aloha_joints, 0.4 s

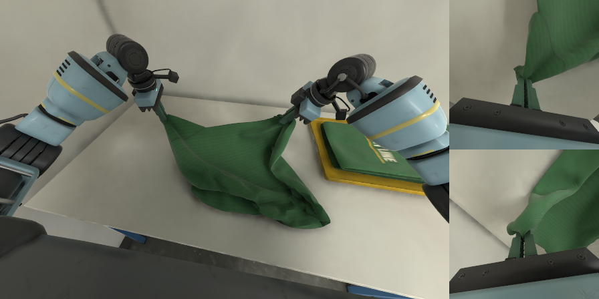R joints 101 30 -55 83 -105 83 -38, 644 -128 168, 29 41 -87, -96 17 -24, 4. L joints 100 41 -53 86 69 -104 -45, 606 298 161, 17 -3 -98, -97 -17 -16, 3. Torso joints 387. Base. Head 9 49. Camera 199 12 487, 65 10 -75, 15 -99 0
[1.750, 0.721, -0.918, 1.506, 1.201, -1.823, -0.780, 0.03, 1.755, 0.519, -0.968, 1.455, -1.835, 1.443, -0.658, 0.04, 0.387, 0.000, 0.000, 0.000, 0.152, 0.851]

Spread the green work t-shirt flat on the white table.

[1.841, 0.866, -0.914, 1.691, 1.333, -1.809, -0.755, 0.04, 1.777, 0.634, -0.918, 1.713, -1.822, 1.493, -0.549, 0.04, 0.387, 0.000, 0.000, 0.000, 0.151, 0.851]
